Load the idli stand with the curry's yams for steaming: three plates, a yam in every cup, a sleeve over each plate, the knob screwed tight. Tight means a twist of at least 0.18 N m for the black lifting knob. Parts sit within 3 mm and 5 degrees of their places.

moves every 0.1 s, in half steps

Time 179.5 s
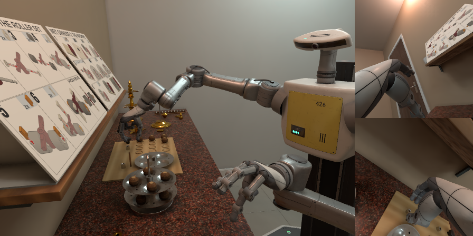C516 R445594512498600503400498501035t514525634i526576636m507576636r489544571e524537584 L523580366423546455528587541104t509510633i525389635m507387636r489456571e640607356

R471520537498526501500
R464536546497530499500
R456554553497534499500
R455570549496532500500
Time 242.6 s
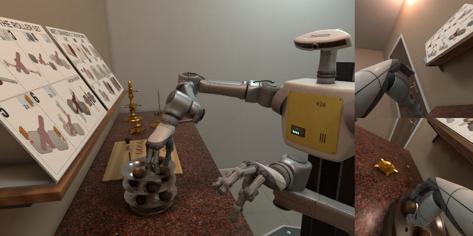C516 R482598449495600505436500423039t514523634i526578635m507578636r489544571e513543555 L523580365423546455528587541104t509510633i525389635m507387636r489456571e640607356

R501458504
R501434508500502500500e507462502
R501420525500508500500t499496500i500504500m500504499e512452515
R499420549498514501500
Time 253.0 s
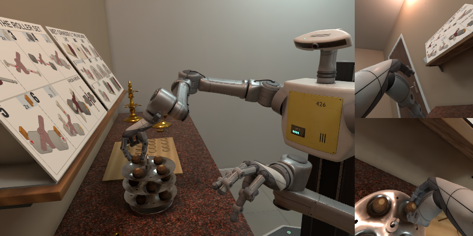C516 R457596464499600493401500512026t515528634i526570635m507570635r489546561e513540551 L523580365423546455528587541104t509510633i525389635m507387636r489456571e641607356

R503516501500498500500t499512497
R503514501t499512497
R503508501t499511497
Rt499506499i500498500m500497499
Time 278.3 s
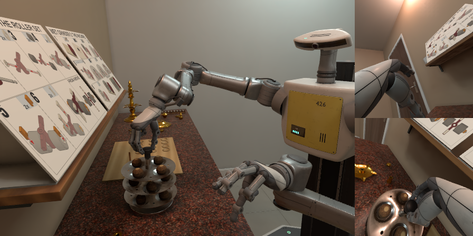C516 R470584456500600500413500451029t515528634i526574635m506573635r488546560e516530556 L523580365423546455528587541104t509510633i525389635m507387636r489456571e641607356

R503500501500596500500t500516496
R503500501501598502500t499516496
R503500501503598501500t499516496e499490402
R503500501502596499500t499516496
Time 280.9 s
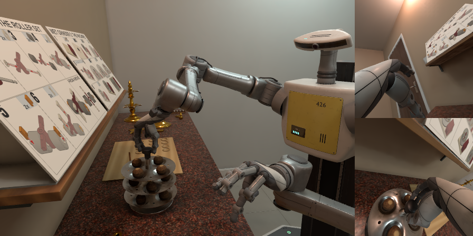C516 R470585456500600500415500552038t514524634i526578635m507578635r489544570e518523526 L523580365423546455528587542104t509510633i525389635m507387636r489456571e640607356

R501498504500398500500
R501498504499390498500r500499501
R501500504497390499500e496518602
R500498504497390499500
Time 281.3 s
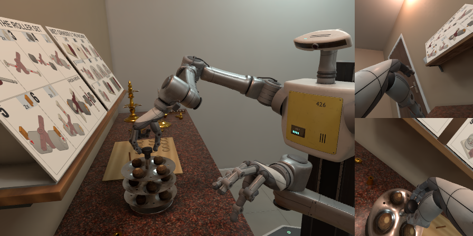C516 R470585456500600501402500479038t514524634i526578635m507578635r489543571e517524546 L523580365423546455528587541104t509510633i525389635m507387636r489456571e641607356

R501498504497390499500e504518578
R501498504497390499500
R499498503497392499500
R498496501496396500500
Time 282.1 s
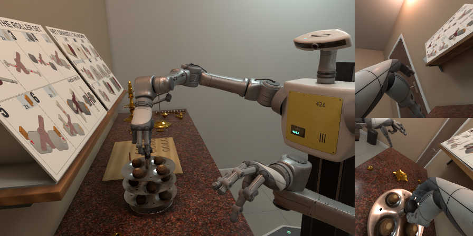C516 R469585456500600500486500401034t515526634i526575635m507578635r489543571e516533557 L522580365423546455528587541104t509510633i525389635m507387636r489456571e640607356

R503498503500544500500t501511498i500496499m500494498r500500499
R503496503500574500500t502523493i498490497m500488496r500500497
R504498500500592500500t503530490i498485496m500485495 L503498501
R504498500500602500500t502528490i498484496r500500497
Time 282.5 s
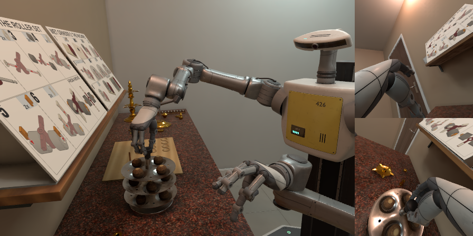C516 R470585457501600500437501422029t515530633i526575635m507575635r489543568e518528560 L523580366423546455528587541104t509510633i525389635m507387636r489456571e640607356

R504498499501606502500t502528490i498483496m499484495r500500497
R504498499501608502500t502528490m499485495r500500497
R504498499501610502500t502526491i497485496m499486495r500500497e495484419
R502498499501610502500t501523493i498488497m500488496r500501497
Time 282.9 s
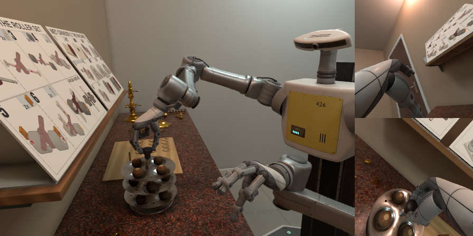C516 R470585456501600500401501486029t515530634i526575635m506574635r490543565e517524550 L523580366423546455528587541104t509510633i525389635m507387636r489456571e640607356

R502498499501610502500t501519494i498490497m500491497r500501497e499486391
R503498501503610501500t501516495i499491498m500492497r500501497
R503498501503604501500t500511498i499494499m500495499r500500499
R503498501503586501500t500504500i500498500m500498500r500500501e509508405
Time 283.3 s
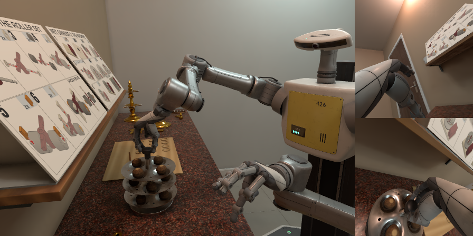C516 R470585456500600499417500556030t515528634i526575635m507574635r489544562e518523530 L523580365423546455528587542104t509510633i525389635m507387636r489456571e640607356

R503498503502562499500t500501500i500501500m500501500
R503498503502534499500t500500499
Ri500501500
Rt500499500i499501500m500501500
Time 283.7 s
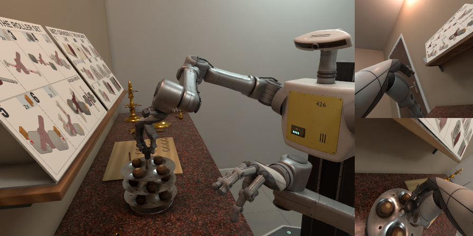C516 R470585456500600500431500573033t515527634i527576635m507576635r489544563e519523521 L523580365423546455528587542104t509510633i525389635m507387636r489456571e640607356

Rt500498500i499503500m500503500
R501498502500494500500t500498500i500503500
R501498502500476500500i500502500m500501500
R501500504500454500500t500498500i500499500r500499504
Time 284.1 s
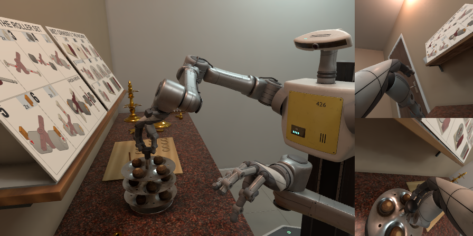C516 R470585456500600501424500565038t514525634i526579636m507578635r489544563e519523523 L523580365423546455528587542104t509510633i525389635m507387636r489456571e640607356

R500498504498426501500r500499506e492496569
R500498504498404501500r500499506
R501498504498394501500r500500504
R501500504499392498500e497514599
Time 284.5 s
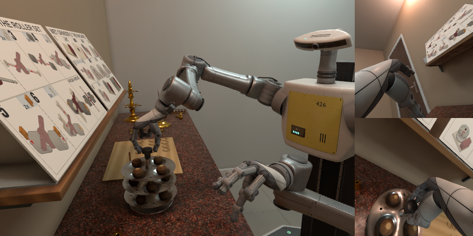C516 R470585456500600501400500504038t514524634i526578635m507578635r490543570e517523540 L523580366423546455528587541104t509510633i525389635m507387636r489456571e641607356

R501498504499392498500r500500502
R501498504497390499500
R501498504497392499500e503520565
R499498503497392499500
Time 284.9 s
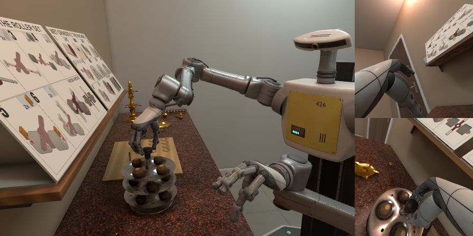C516 R470585457500600502425501434038t514524634i526578636m507578635r490543572e518526557 L523580366423546455528587541104t509510633i525389635m507387636r489456571e640607356

R498496501496396500500
R498498501496402500500i500498500m500499500
R500496500496418500500t501504500i500495500m500495500
R502498499497438499500i500495500
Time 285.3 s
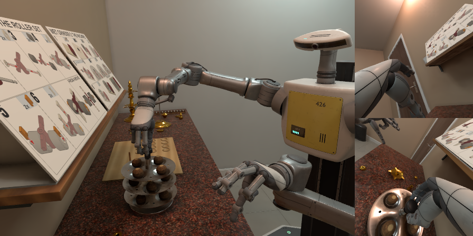C516 R469585456499600500480500402034t515526634i526576636m507575635r490543572e517531559 L522580365423546455528587541104t509510633i525389635m507387636r489456571e640607356

R503498501499482498500i499500500m500496500
R505498502500526500500t500502500i499497499m500498499
R505496502500564500500t501515497i499491498m500493498r500501498
R503498503500586500500t502526492i499484496m499487495r500500497
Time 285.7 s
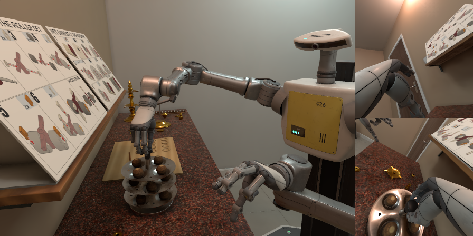C516 R470585456500600500458500409030t515528634i526575635m507574635r489544570e517530559 L523580366423546455528587541104t509510633i525389635m507387636r489456571e640607356

R503498501500600500500t502529490i498482495m499484494r500500497
R504498500500606500500t502527491m499484494r500500497
R504498500501610502500t502524493i497484496m500485495r500500497
R503498501501610502500t501521494i498486497m500487496r500500497e494484427
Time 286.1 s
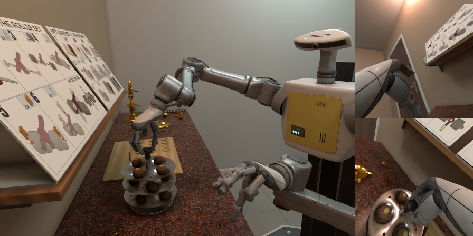C516 R470585456501600500408501461029t515529634i526574636m506574635r490543566e518526555 L523580365423546455528587541104t509510633i525389635m507387636r489456571e640607356

R503498501501610502500t501518495i498488497m500490497r500500497
R503498501501610502500t500514496i499490497m500492497r500501497e499484396
R503500501501608502500t500510498i499492498m500494498r500501497
R503498501503608501500t500507499i499494499m500495499
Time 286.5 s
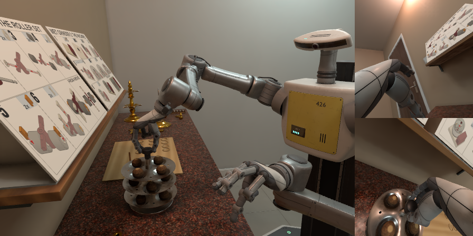C516 R470585456500600499403501526029t515528634i526574635m507573635r489544563e517522537 L523580365423546455528587542104t509510633i525389635m507387636r489456571e640607356

R503498501503594501500t500504500i499498500m500498500r500499500
R504498500503572501500t500501500i500501500m500501500r500499502e509506417
R503498503503530501500
R503498503503484501500t500500499i500501500m500501500
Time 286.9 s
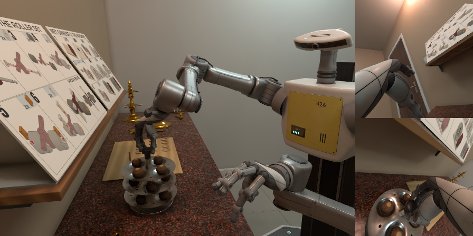C516 R470585456500600500426500567032t515527634i527576636m507575636r490543564e519523523 L523580365423546455528587542104t509510633i525389635m507387636r489456571e640607356

R501500504500440500500
R500500504498410501500t500498500i499502500m500502500
R500498504498396501500t499496500i499503500m500504500e493504599
R501498504500392500500
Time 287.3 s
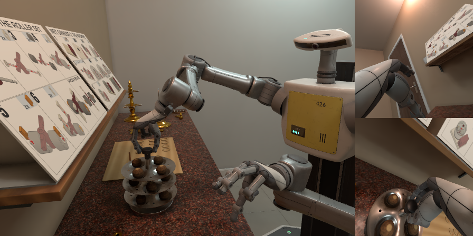C516 R470585456500600501401500512038t514524634i526578636m507578636r490543564e517523538 L523580366423546455528587541104t509510633i525389635m507387636r489456571e641607356

R501498502499392498500t500498500i500501500m500501500r500500502
R501498502497392499500r500500504e501522587
R500498504497390499500r500500505
R501496504497390499500i500499499r500500504
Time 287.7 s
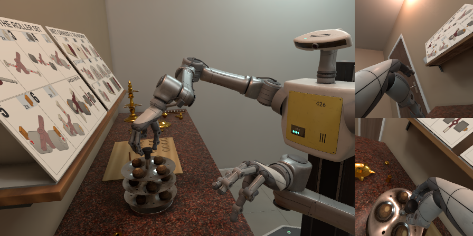C516 R470585457500600502421501439039t514523634i526579636m507578636r490543569e518526555 L523580366423546455528587541104t509510633i525389635m507387636r489456571e641607356

R499496503496394500500r500500503
R497496499496400500500
R499496498496412500500t500503500i500496500m500495499
R502496499497428499500t501504500m500494499
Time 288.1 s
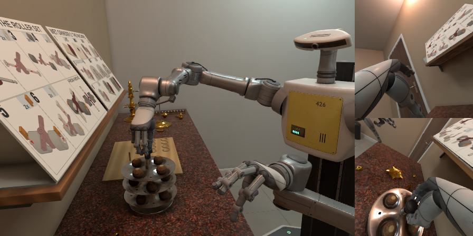C516 R470585456500600500475500403036t514525634i526576635m507576635r490543571e517531559 L522580365423546455528587541104t509510633i525389635m507387636r489456571e640607356

Rt501504500i500496500
R503498501499508498500t500499500i499500500m500499500
R503496503500550500500t500508498i499496499m500496498r500500499
R503498503500578500500t502520495i499490498m500490497r500500497
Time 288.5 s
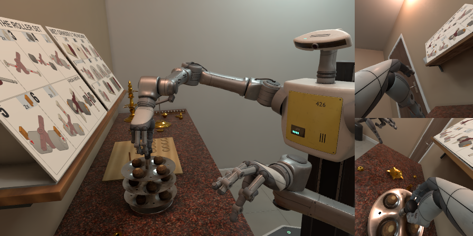C516 R470585456500600500464500407031t515528633i525576635m507575635r490543570e517531559 L523580366423546455528587541104t509510633i525389635m507387636r489456571e640607356

R505498502500594500500t503531490i498484496m499484494
R504498500501604502500t502528490r500500497
R504498499501608502500t502528490i498483495m499483493r500500497
R502498499499610503500t502526491m500484494r500500497e495482436
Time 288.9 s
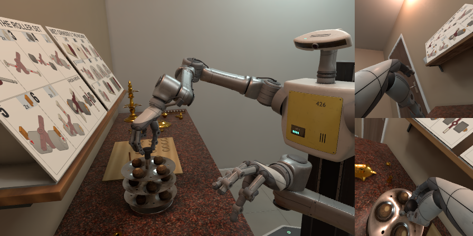C516 R470585456501600501416501445028t515530633i525575635m506574635r490543567e518526556 L523580366423546455528587541104t509510633i525389635m507387636r489456571e640607356

R502498499499610503500t502524492i498485496m500485495r500500497
R502498499501610502500t501521494i498487497m500487496r500501497
R502498499503610501500t501518495i498489498m500489497r500501497e501488389
R503498501503610501500t501515496i499491498m500491497r500501497
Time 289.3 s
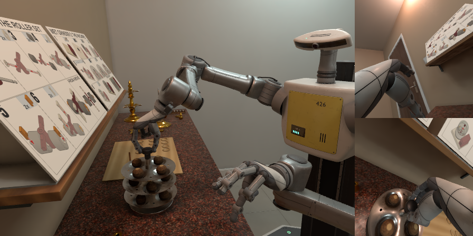C516 R470585456501600500404501527029t515529634i526574635m507574636r490544562e517523539 L523580365423546455528587542104t509510633i525389635m507387636r489456571e640607357

R503498501503602501500t500510498i499495499m500494498r500500499
R503500501501582502500t500502500i500499500m500499500r500499501
R503498503501556502500t500501500i500501500m500501500r500499502e508506437
R503498503503530501500t500500499
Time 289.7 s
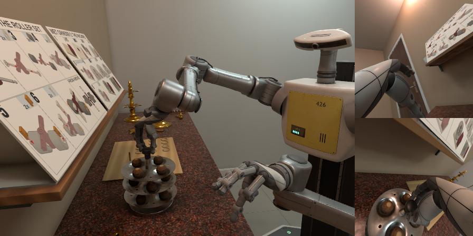C516 R470585456500600499430501571032t515527634i526576636m507575636r490544563e518523523 L523580365423546455528587542104t509510633i525389635m507387636r489456571e640607356

Ri500501500m500501500
Rt500499500i499501500
Rt500497500i499503499m499503499
R501498502500492500500i499503499
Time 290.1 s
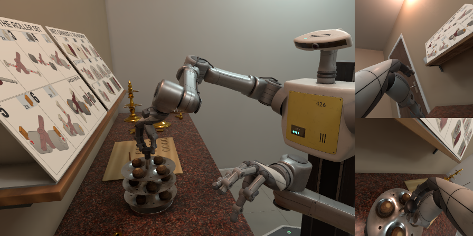C516 R470585456500600501431500572036t514525634i525578635m507577635r490544563e519523521 L523580365423546455528587541104t509510633i525389635m507387636r489456571e640607356

R501498502498472501500i500502500m500502500r500500501
R500500504498446501500t500499500i500500501r500500504
R500498506498420501500i500498500r500500506
R500498506498402501500r500500505e492500593
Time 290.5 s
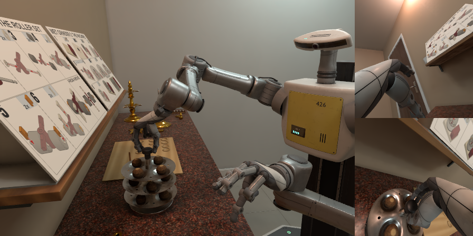C516 R470585456500600500407500537038t514524634i525578635m507578636r490543568e518523531 L523580365423546455528587541104t509510633i525389635m507387636r489456571e641607356

R501498504498394501500i500499500r500500504
R501498504498392501500
R501498502497392499500e500522590
R499498503497392499500
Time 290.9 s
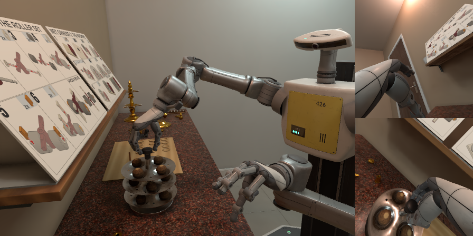C516 R470585456500600501407501463038t514524634i525578636m507578636r490543571e517525551 L523580366423546455528587541104t509510633i525389635m507387636r489456571e641607356

R501498502497392499500
R499498503497392499500
R499496503497396499500
R498496501496404500500t500501501i500499500m500497500
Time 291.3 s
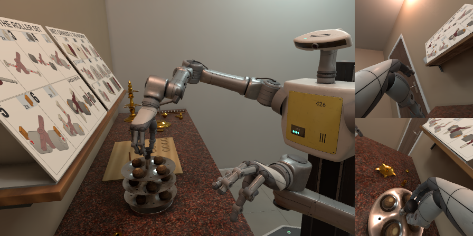C516 R470585457500600501457501410038t514524634i525578636m507578636r490543571e518529560 L523580366423546455528587541104t509510633i525389635m507387636r489456571e641607356

R502496499496420500500t501503501m500495500
R502496499497446499500m500495500
R503498501500492500500t500503499i500497499m500498499
R503498501500534500500t501512497i500493499m500494498r500500498
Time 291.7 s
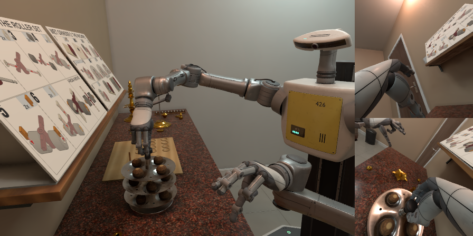C516 R469585456500600500480500402032t515527634i525576635m507575635r490543571e516533558 L522580365423546455528587541104t509510633i525389635m507387636r489456571e640607356

R505496502500570500500t502521494i499489498m500491496r500500497
R505498502500590500500t503529490i498484496m499485494r500500497
R504498500500602500500t502527490r500500497
R504498500500606500500t502527491i498483496m499484495r500500497
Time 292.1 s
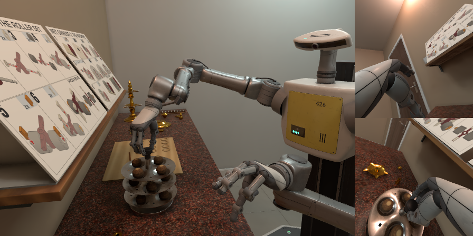C516 R470585457501600500427501432028t515530633i526575635m506574635r490543567e518528559 L523580366423546455528587541104t509510633i525389635m507387636r489456571e641607356

R504498499501608502500t502525492m500485495r500500497e496482444
R504498499501610502500t502523492i498485496m500487495r500500497
R502498499501610502500t501520494i498488497m500490497r500501497e496480405
R502498499501610502500t500514496i499491498m500493498r500501497
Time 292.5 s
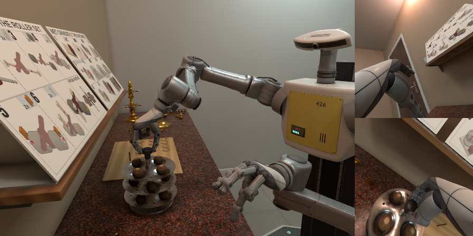C516 R470585456501600499400501501029t515529634i526574635m507573635r490544563e517524547 L523580365423546455528587541104t509510633i525389635m507387636r489456571e640607356

R502498499503610501500t500512497i499493498m500494498
R502498499503608501500t500509498i499495499m500496499e507500384
R503498501503590501500t500504500i499498500m500498500
R503496501503566501500t500501500i500501500m500501500r500500501
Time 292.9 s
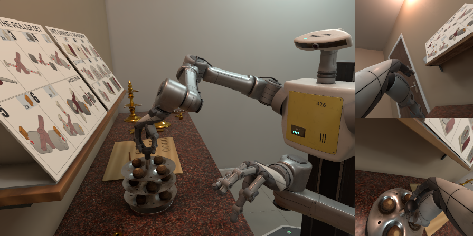C516 R470585456500600499423501564031t515527634i526575636m507573636r490544562e518523527 L523580365423546455528587542104t509510633i525389635m507387636r489456571e640607356

R501498502501520502500t500501500
R501498502501474502500t500500499i500501500
R501498504501432502500i500501500m500501500e494496558
R501498504500408500500t500498500i500503500m500503500
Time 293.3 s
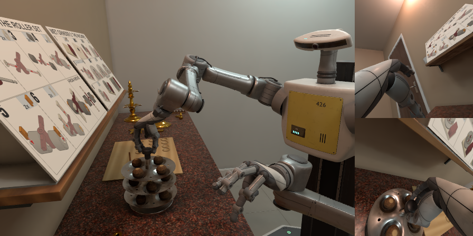C516 R470585456500600500410500543034t515526634i526577636m507575635r490544563e518523529 L523580365423546455528587542104t509510633i525389635m507387636r489456571e640607356

R501498504500396500500t500497500i500503500m500504500
R500498504498392501500e496512602
R500498504497390499500i500499500m500501500r500499503
R501498504497392499500i500499500r500499506
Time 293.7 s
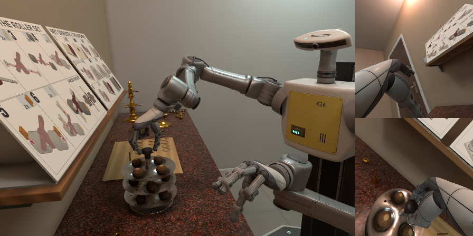C516 R470585456500600501405501470039t514524634i526578636m507579635r490544564e517524549 L523580366423546455528587541104t509510633i525389635m507387636r489456571e641607356

R501498504497392499500m500499500r500499506e504520567
R499498503497392499500r500500505
R498496501497396499500
R498496501496400500500i500498500m500499500r500500502
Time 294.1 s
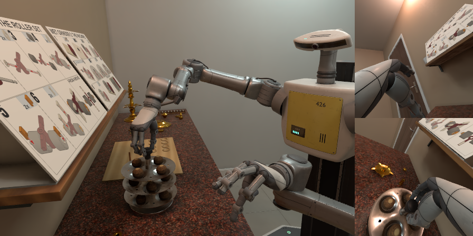C516 R470585457500600501451501413038t514524634i526578636m507578635r490543570e518528559 L523580366423546455528587541104t509510633i525389635m507387636r489456571e640607356

R500496500496414500500t500503501i500495500m500496500
R502498499497432499500t501504501i500495500m500495500
R502498499499472498500i499499500
R503498501499516498500t500503499i499496499m500498499
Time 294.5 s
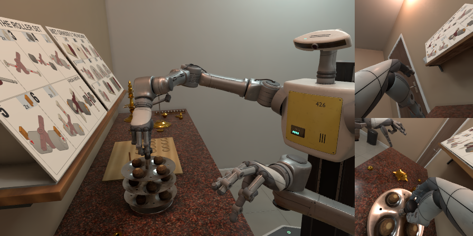C516 R469585456501600500483500401033t514526635i526576636m507574636r490543571e516533557 L522580365423546455528587541104t509510633i525389635m507387636r489456571e640607356

R503496503500558500500t501511497i499493498m500496498r500501497
R504498505501584502500t501517495i499490497m500493497r500500497
R505498502501598502500t501520494i499487497m500490496r500500497
R504498500500604500500t502522493i498486496m499488496r500500497
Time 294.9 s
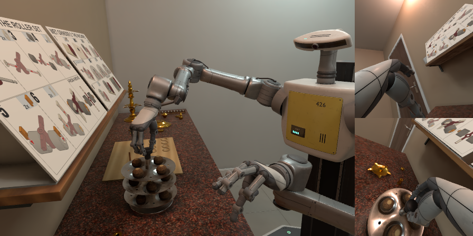C516 R470585457501600500432501427029t515529634i526575635m507574635r490543568e518527559 L523580365423546455528587541104t509510633i525389635m507387636r489456571e640607356

R504498500498608501500t502523492i498484496m499487495r500500497
R504498500499608503500t502523493r500500497
R504498499501608502500t501523493i498485496m500488496r500500497e495484412
R502498499503610501500t501522493m500489496r500501497
